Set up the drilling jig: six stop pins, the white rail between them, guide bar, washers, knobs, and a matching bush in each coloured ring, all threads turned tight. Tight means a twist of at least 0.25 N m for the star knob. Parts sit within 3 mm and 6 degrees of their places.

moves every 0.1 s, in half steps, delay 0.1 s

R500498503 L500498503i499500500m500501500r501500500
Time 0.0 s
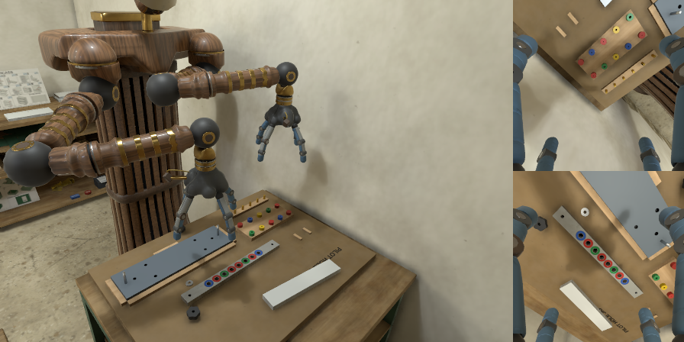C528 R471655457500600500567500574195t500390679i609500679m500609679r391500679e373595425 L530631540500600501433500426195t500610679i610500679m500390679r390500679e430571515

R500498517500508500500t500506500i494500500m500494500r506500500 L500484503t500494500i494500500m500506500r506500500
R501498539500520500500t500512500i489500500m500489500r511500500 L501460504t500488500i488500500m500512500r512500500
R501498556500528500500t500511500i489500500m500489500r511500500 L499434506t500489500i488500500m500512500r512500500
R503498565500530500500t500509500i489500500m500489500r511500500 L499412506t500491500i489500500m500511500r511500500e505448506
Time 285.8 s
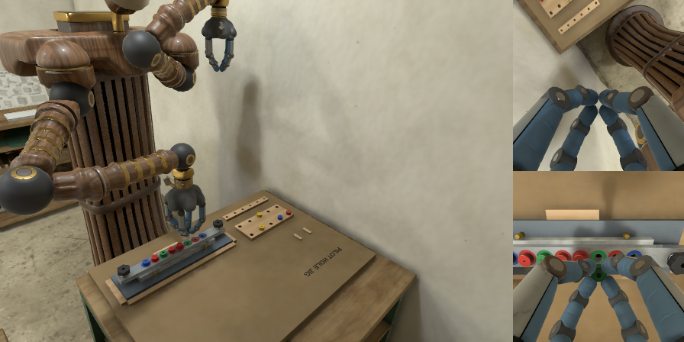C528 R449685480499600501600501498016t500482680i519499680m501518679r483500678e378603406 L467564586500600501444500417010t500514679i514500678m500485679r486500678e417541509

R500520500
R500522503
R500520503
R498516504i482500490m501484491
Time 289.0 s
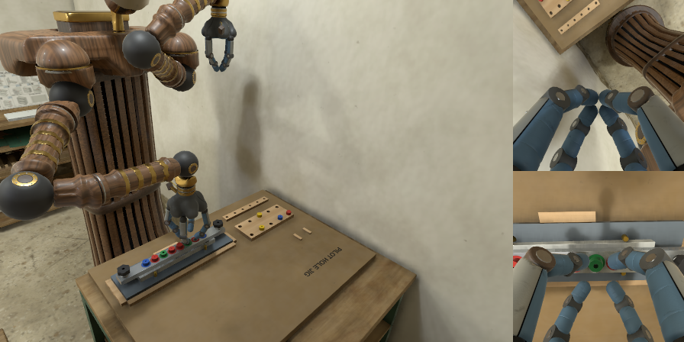C528 R452687482497600505600503496041t500469679i530500679m499530679r470500679e382606408 L467564586500600501444500417010t500514679i514500678m500485679r486500678e418541509

R581490560499518498500e598506532
R586494561499518498500e599510541
R585498562499518498500e596512546
R585498562499518498500
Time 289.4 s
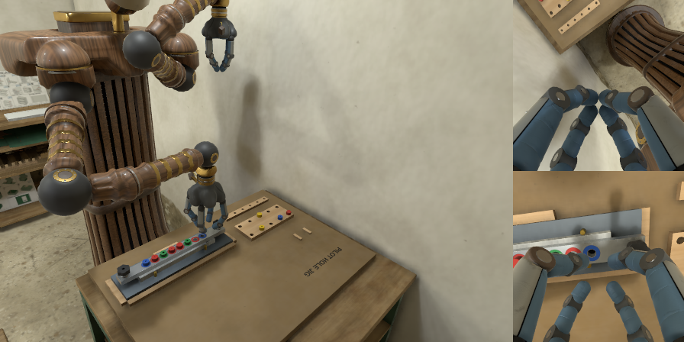C528 R470685494497600504598503483041t500469679i530500679m499530679r470500679e404607416 L468564586500600501444500417010t500514679i514500678m500485679r486500678e417541509

R585498562498518497500
R585500562498518497500e585506559
R586500564499518498500e578506559
R586498564499518498500e577502565
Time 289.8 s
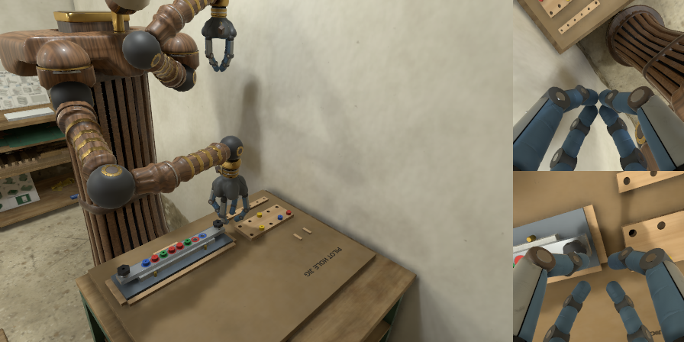C528 R489685508498600503595503469041t500470679i530500679m499530679r470500679e424609430 L467564586500600501444501417010t500514679i514500678m500485679r486500678e417541509

R585498562498520497500e572504569
R586498561498520497500e570500573
R586500561499518496500e563500573
R586500561499518496500e562496578
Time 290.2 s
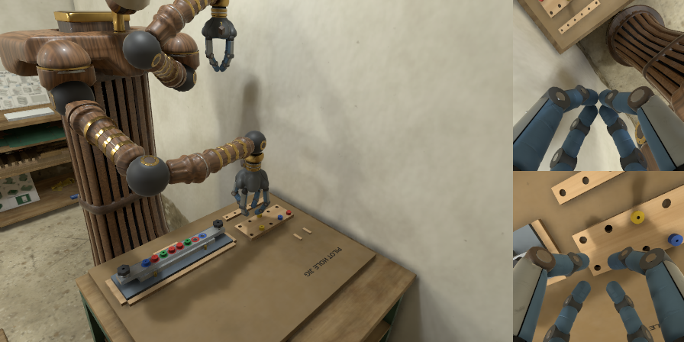C528 R506685520498600502590503456041t500469679i530500679m499530679r470500679e437609442 L467565586500600501444500417010t500514679i514500678m500485679r486500678e417541509

R586498561498518497500e559494584
R586498561498518497500e556496590
R585500559498518497500e551496594
R585502559498518497500e548492599
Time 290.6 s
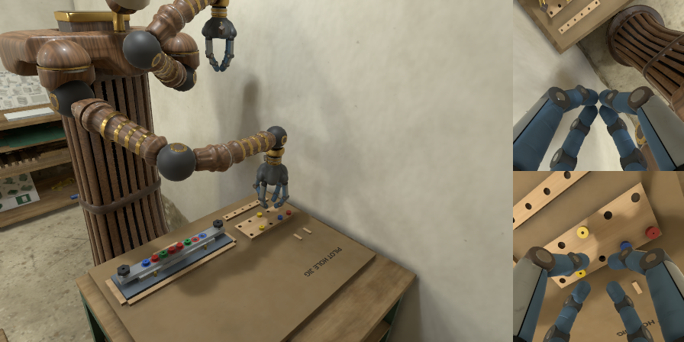C528 R526685533499600501583502444041t500470679i530500679m499530679r470500679e451607462 L467564586500600501444500417010t500514679i514500678m500485679r486500678e417541509

R579520554499518496500e540498599
R565548544499518496500e528514593
R542564527498516497500e513526572
R517560510498512497500e502528540
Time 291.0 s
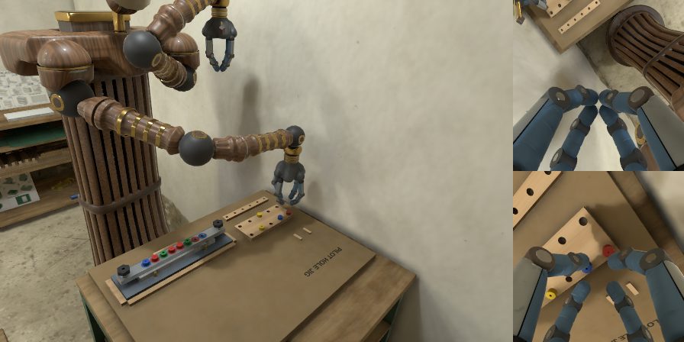C528 R543690545498600501574502433041t500470679i530500679m499530679r470500679e460608485 L467565587500600501444500417010t500514679i514500678m500485679r486500678e417541509

R504542499499508496500
hold
hold
R498498497
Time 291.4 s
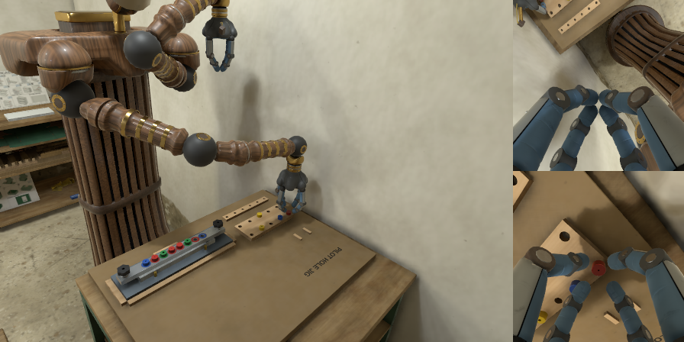C528 R546700547499600500569501428041t500470679i530500679m499530679r470500679e460612491 L468565587500600500444500417010t500514679i514500678m500485679r486500678e417541509

hold
hold
R497498500
hold
hold
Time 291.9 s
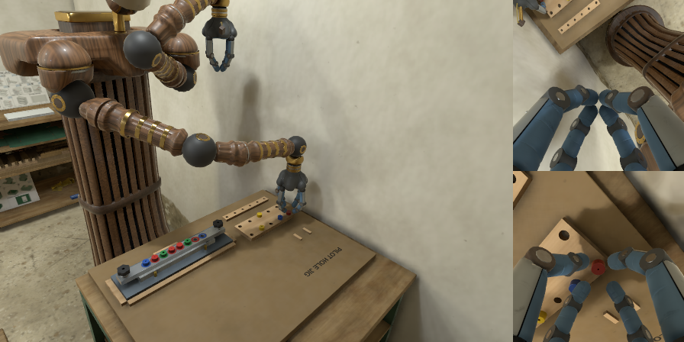C528 R546700547500600500570500428041t500470679i530500679m499530679r470500679e460612490 L467565587500600500444500417010t500514679i514500678m500485679r486500678e417541509

R498506497t500505500i495500500m501495500r505500500
R498514497
R496518498t500505500i495500500m500495500r505500500
R497518500t500505500i494500500m500495500r505500500
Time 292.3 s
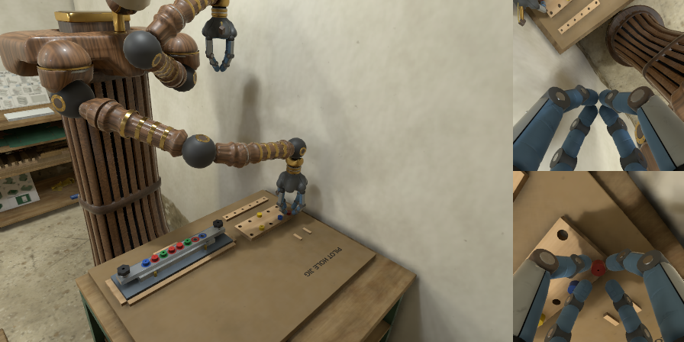C528 R546702546500600500570500428033t500474679i526500679m500526679r474500679e460613490 L467565587500600500444500417010t500514679i514500678m500485679r486500678e417541509

R497514500t500505500i495500500m500495500r505500500
R497508502t500505500i494500500m500495500r505500500
Rt500505500i494500500m500494500r505500500
R497500500t500505500i494500500m500494500r505500500
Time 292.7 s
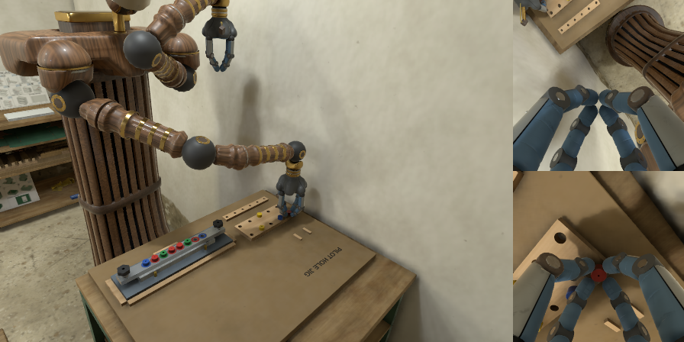C528 R546705546500600500570500428022t500480679i521500679m500521679r479500679e460615491 L467564587500600500444500417010t500514679i514500678m500485679r486500678e417541509

Rt500506500i496500500m500494500r506500500
Rt500503498i494500497m500495497r505500497
R499502498t500507495i489500493m500490493r510500493
Rt500511493i483500490m500484490r515500490
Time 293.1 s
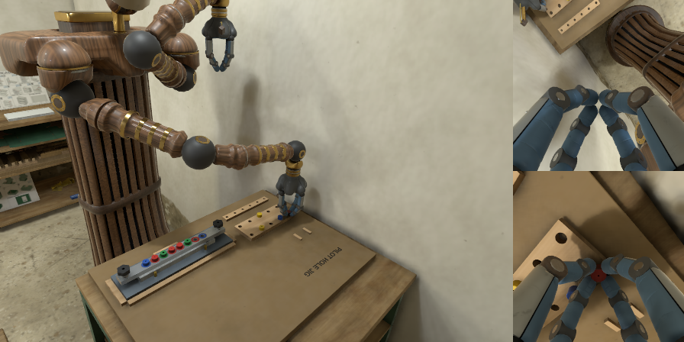C528 R546705546500600500570500428018t500481680i519500680m500519680r481500680e460615491 L467565587500600500444500417010t500514679i514500678m500485679r486500678e417541509

Rm500485491
R496496498r514499493
R496482498
R496464498
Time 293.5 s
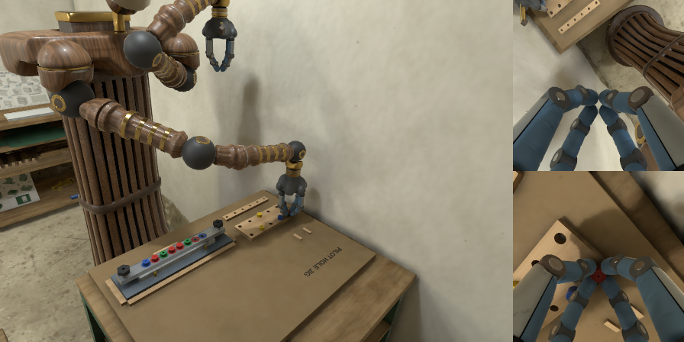C528 R546705546500600500570500428016t500482679i518500679m501518678r482501678e460615491 L468565587500600500444500417010t500514679i514500678m500485679r486500678e417541509

R497444500500494500500e506470491
R493432498500490500500e505464484
R475422486500486500500e497466455
R454424471500482500500e484472427
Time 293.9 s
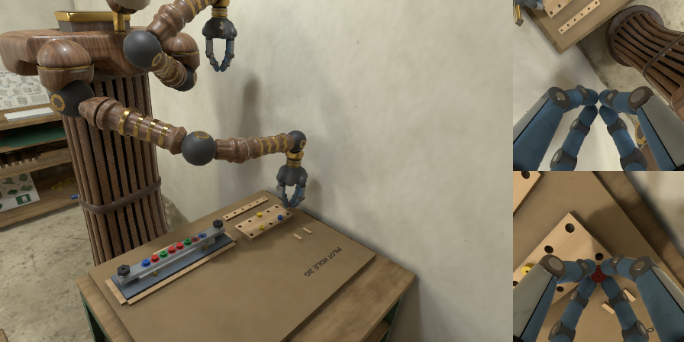C528 R545692546500600500573500432016t500482679i518500679m500518678r482500678e460609487 L467565587500600500444500417010t500514679i514500678m500485679r486500678e417541509

R433442455500480500500e474480410
R414466444500480503500e461494402
R408484438500480503500e454504403
R406494440500480503500e447508407
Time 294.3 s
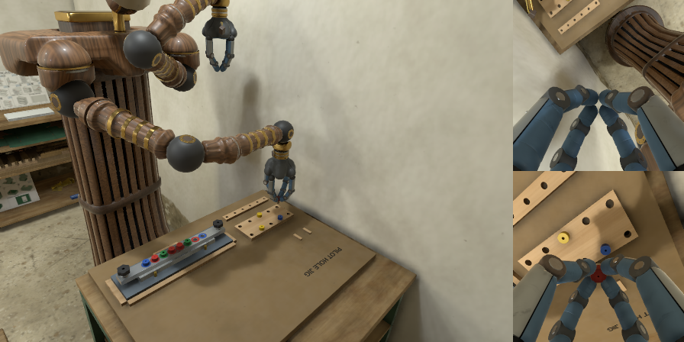C528 R527681533502600500584498446016t500482679i518500679m500518678r482500678e451605461 L467565587499600500444500417010t500514679i514500678m500485679r486500678e417541509

R406498442501480504500e442512414
R408498441501480504500e440506418
R408502441500480503500i484501491m499486493e438504422
R408502441500480503500e433504425
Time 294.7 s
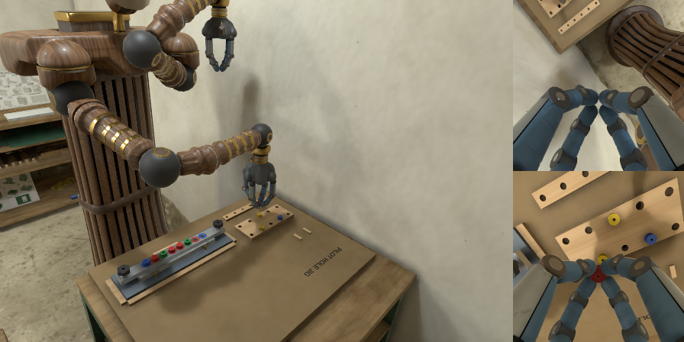C528 R506681520501600500591499459016t500482679i518500679m500518678r482500678e437606442 L467565586500600500444500417010t500514679i514500678m500485679r486500678e417541509

R408500441500480503500e427504427
R408500441500480503500e426502433
R408502441500480503500e423498435
R408500441500480503500e418494439
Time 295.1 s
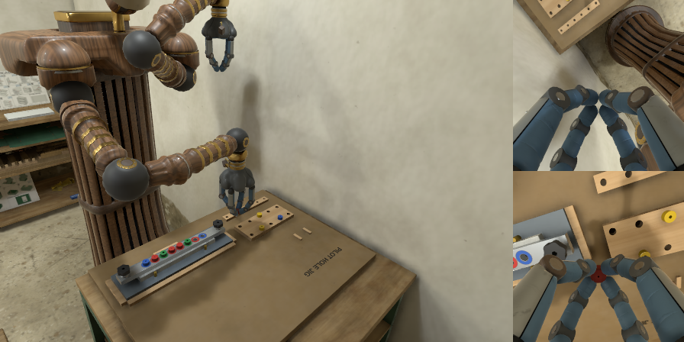C528 R489681508502600500596498472016t500482679i518500679m500518679r482500679e425606430 L467565586500600500444500417010t500514679i514500678m500485679r486500678e417541509

R409500443500480503500e416490443
R409500443500480503500
R409502443500480503500
R413504445500482503500
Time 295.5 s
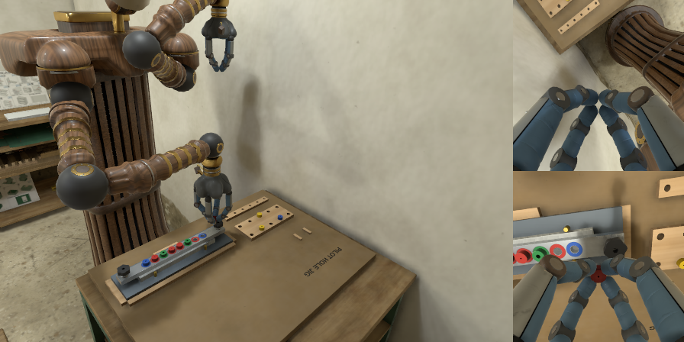C528 R466681493501600500599499490016t500482679i518500679m500518679r482500679e399604413 L467564586500600501444500417010t500514679i514500678m500485679r486500678e417541509

R432512458500484503500e426490470
R454520474500488503500
R477514489
hold
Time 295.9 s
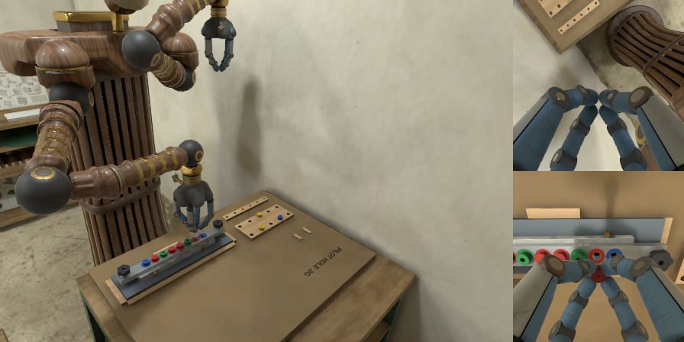C528 R455684486501600501600499498016t500482679i518500679m500518679r482500679e387603409 L467564586500600501444500417010t500514679i514500678m500485679r486500678e417541509

hold
R500498503498500501500
R498500501
R500506503
